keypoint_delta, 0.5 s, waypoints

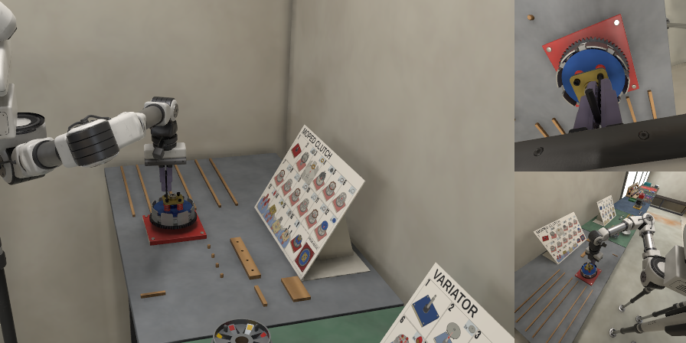R -232 756 1616, 0 100 0, -99 0 -17, 4. Base. Camera 903, 1 40 92, 100 -3 0

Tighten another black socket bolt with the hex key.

R501496501486500512514499486 B500500500
